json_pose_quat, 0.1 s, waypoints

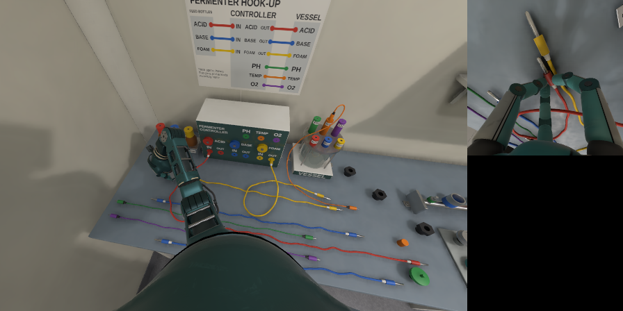R 513 274 21, 0 0 -100, 27 -96 0, 7, tips 0 -5 154, 19 11 150, -7 4 154. Base. Camera 105 0 695, 61 -1 -79, -1 -100 0
{"arm": {"position": [0.513, 0.274, 0.021], "rotation": [0.002, -0.990, -0.138, 0.000], "gripper": 0.007, "thumb": [0.000, -0.005, 0.154], "index": [0.019, 0.011, 0.150], "middle": [-0.007, 0.004, 0.154]}, "base": [0.000, 0.000, 0.000]}

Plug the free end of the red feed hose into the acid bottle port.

{"arm": {"position": [0.513, 0.274, 0.025], "rotation": [0.001, -0.990, -0.140, 0.000], "gripper": 0.000, "thumb": [0.000, -0.001, 0.153], "index": [0.021, 0.012, 0.153], "middle": [-0.002, 0.001, 0.153]}, "base": [0.000, 0.000, -0.001]}
